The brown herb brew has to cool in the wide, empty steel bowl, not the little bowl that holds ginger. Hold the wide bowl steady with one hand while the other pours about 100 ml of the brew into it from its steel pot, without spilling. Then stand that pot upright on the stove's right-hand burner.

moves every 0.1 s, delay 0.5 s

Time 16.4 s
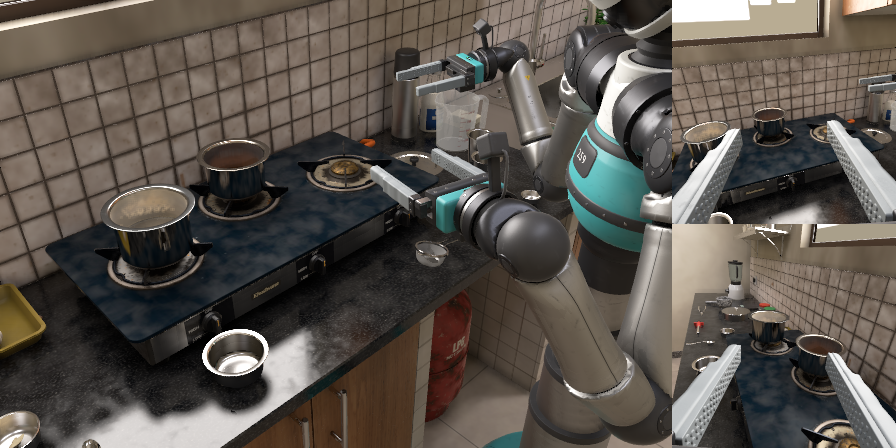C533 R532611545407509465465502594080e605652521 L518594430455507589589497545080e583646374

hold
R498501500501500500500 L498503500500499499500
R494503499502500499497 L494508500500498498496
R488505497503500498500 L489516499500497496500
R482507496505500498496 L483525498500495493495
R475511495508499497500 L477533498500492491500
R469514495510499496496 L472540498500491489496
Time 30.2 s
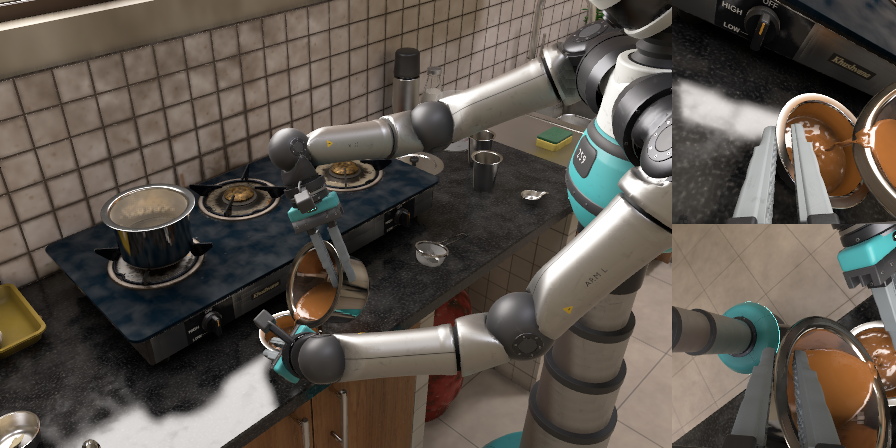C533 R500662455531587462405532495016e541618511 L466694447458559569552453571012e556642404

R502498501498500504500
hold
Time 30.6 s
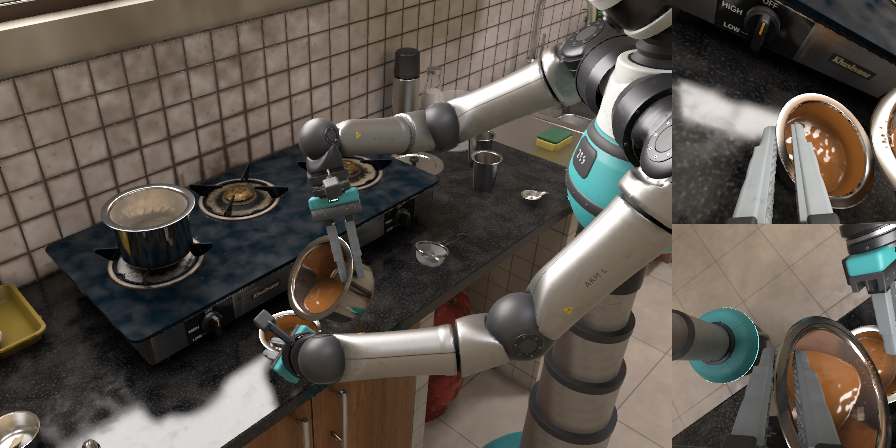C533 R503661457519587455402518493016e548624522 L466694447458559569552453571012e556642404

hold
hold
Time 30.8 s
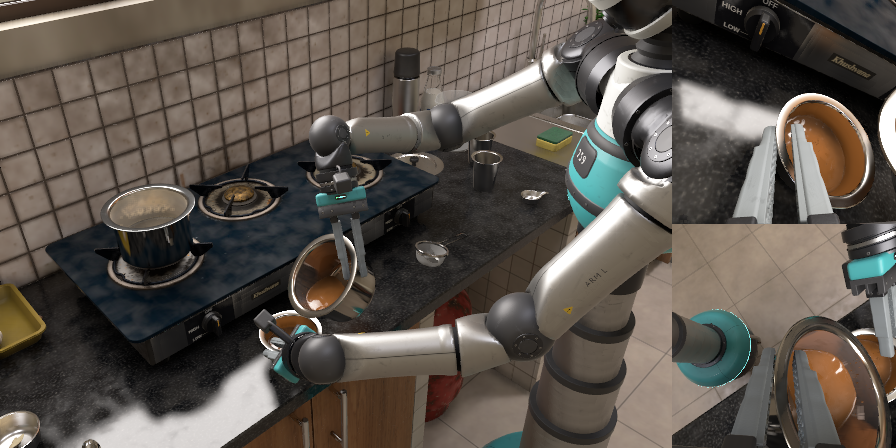C533 R504661457516587453401514492016e549625524 L466694447458559569552453571012e556642404

hold
hold
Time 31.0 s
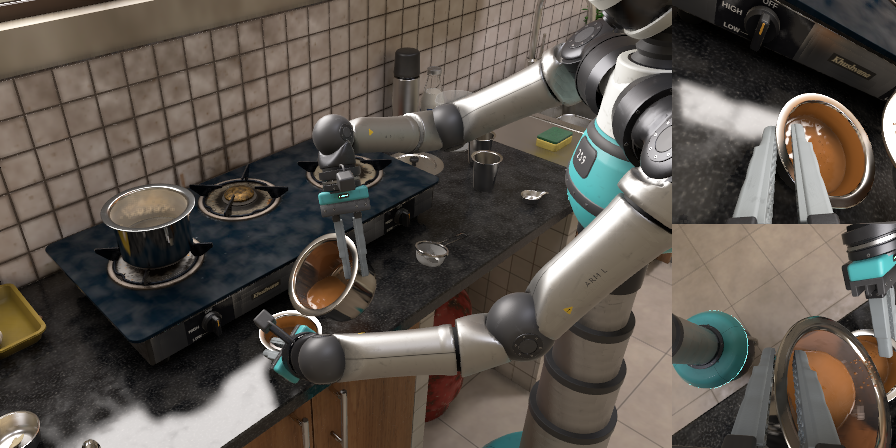C533 R504661457515587453401513493016e549625524 L466694447458559569552453571012e556642404

hold
hold
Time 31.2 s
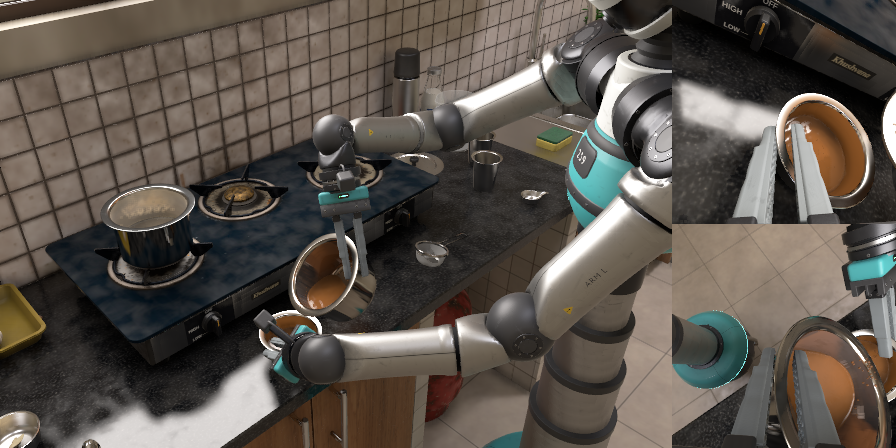C533 R504661457515587452401513493016e549625524 L466694447458559569552453571012e556642404

hold
hold
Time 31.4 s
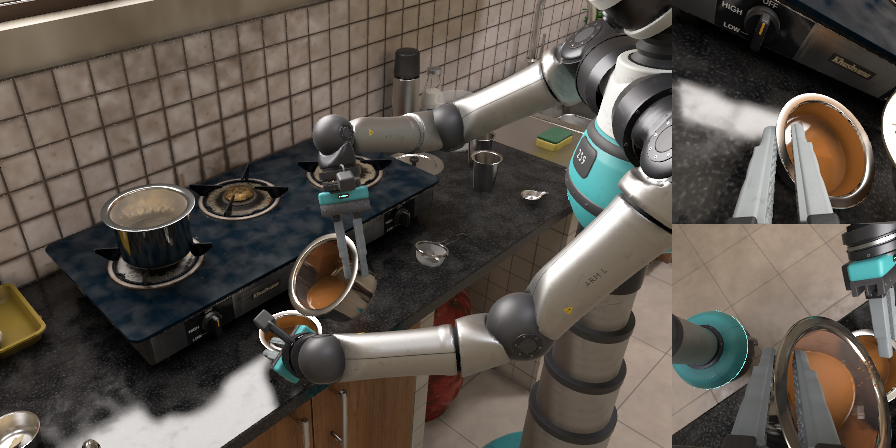C533 R504661457515587452401513493016e549625524 L466694447458559569552453571012e556642404

hold
R501495502499500502500
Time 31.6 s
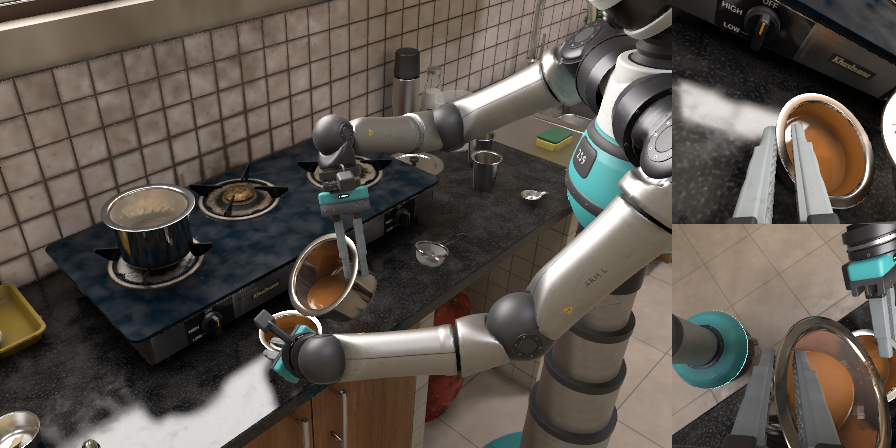C533 R504661457515587452401513493016e549625524 L466694447458559569552453571012e556642404

R501491503499501504500
R501486506498502507500
